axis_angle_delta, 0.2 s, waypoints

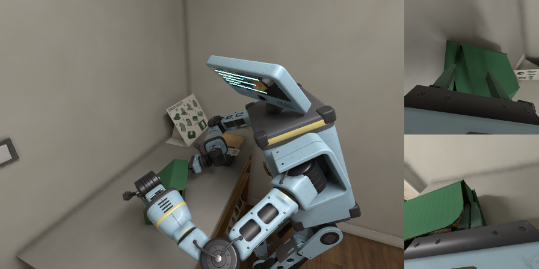R 514 -87 119, 93 4 -36, 1 -100 -8, 2. L 566 138 131, 15 -57 -81, 7 -81 58, 70. Base. Camera 304 798 754, 9 -89 -44, -100 -9 -2

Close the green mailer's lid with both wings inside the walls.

right position: 0.1 0.0 0.0; rotation: 0.64 -0.01 -0.77 0.1; gripper: 0.0
left position: 0.2 -1.0 -1.1; rotation: -0.93 0.27 -0.24 3.7
base: 0.0 0.0 0.0
